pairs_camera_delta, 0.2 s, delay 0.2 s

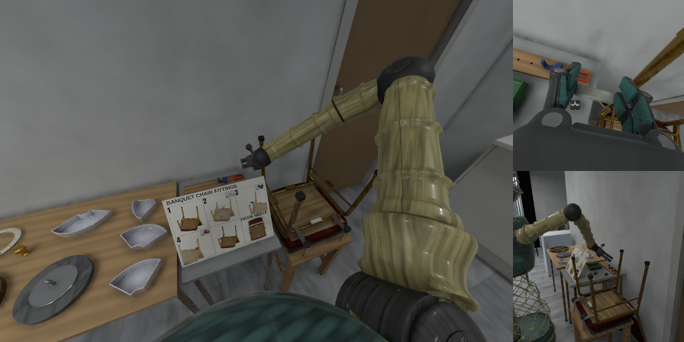R -37 -47 949, -28 5 96, 94 -22 28, 67. Camera 1515, 0 -76 -65

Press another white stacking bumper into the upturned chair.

position x=+94 y=+11 z=+26 rotation rx=+1.7 ry=+0.8 rz=+1.5 grip=-10
